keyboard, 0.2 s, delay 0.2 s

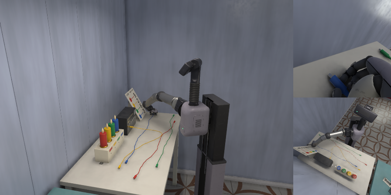R 65 883 2123, -9 89 44, 98 0 20, 5, tips 15 25 90, 16 50 92, 5 36 62, -9 34 55. Base. Camera 881, 0 31 95, 100 1 0

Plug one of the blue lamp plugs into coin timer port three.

> x5 thumb 1 8 -5 index 1 -7 -6 middle 0 0 -1 ring 0 0 -1
